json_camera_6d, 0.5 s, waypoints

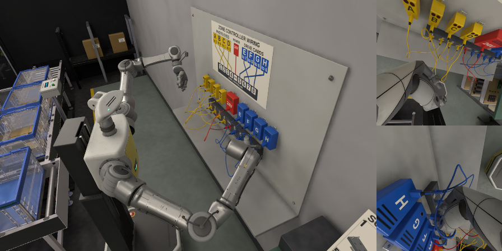R 299 64 1175, 37 -59 71, 9 79 61, 0, tips 17 39 134, 18 62 135, 7 48 68, -11 47 60. L -41 -236 1451, -8 86 -50, -42 -48 -77, 10, tips 15 -32 134, 16 -69 135, 7 -47 80, -11 -43 71. Base. Camera 1856, -10 -79 -60
{"right": {"position": [0.299, 0.064, 1.175], "rotation": [0.924, 0.158, -0.347, 0.093, 0.788, 0.608], "gripper": 0.000, "thumb": [0.017, 0.039, 0.134], "index": [0.018, 0.062, 0.135], "middle": [0.007, 0.048, 0.068], "ring": [-0.011, 0.047, 0.060]}, "left": {"position": [-0.041, -0.236, 1.451], "rotation": [0.902, -0.147, -0.406, -0.424, -0.481, -0.768], "gripper": 0.010, "thumb": [0.015, -0.032, 0.134], "index": [0.016, -0.069, 0.135], "middle": [0.007, -0.047, 0.080], "ring": [-0.011, -0.043, 0.071]}, "base": [0.000, 0.000, 0.000]}

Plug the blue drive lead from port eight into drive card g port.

{"right": {"position": [0.309, 0.065, 1.178], "rotation": [0.921, 0.164, -0.354, 0.094, 0.787, 0.610], "gripper": 0.001, "thumb": [0.021, 0.071, 0.119], "index": [0.023, 0.030, 0.119], "middle": [0.007, 0.048, 0.068], "ring": [-0.012, 0.046, 0.060]}, "left": {"position": [-0.041, -0.236, 1.450], "rotation": [0.902, -0.146, -0.406, -0.423, -0.481, -0.767], "gripper": 0.011, "thumb": [0.016, -0.031, 0.134], "index": [0.017, -0.068, 0.135], "middle": [0.007, -0.047, 0.080], "ring": [-0.011, -0.043, 0.071]}, "base": [0.000, 0.000, 0.000]}
